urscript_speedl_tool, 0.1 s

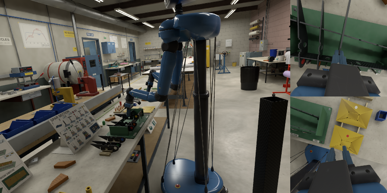R -10 431 1832, -33 94 -6, -17 0 99, 26. L -200 539 1466, -20 98 5, 27 0 96, 4. Base. Camera 1434, -2 25 97, 100 9 0

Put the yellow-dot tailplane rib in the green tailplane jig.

speedl(in_tool([0.000, 0.000, 0.000, 0.00, 0.00, 0.00]), a=5) # right
rq_move(185) # right
speedl(in_tool([-0.013, 0.001, 0.066, 0.00, 0.00, 0.00]), a=5) # left
rq_move(255) # left
set_base([0.000, 0.000, 0.00])
